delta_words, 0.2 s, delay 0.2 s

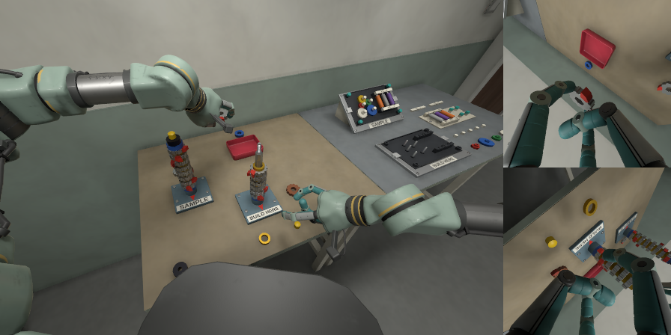R 117 459 294, -60 68 43, -55 -74 40, 50, tips 0 28 102, 31 17 147, -31 18 147. L -98 327 529, 20 71 68, -19 70 -68, 46, tips 0 -28 102, 28 -13 151, -30 -14 151. Base. Head 7 45. Camera 554, 0 71 70, 100 0 0

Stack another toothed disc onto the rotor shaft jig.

R left 62 down 53 near 38 ccw 3 tipleft 1 open 1t500500499i500500500m499501500 L right 64 up 29 near 87 tipaway 1 ccw 5 close 15t500500500i491501498m510501498 B500500500 E501500
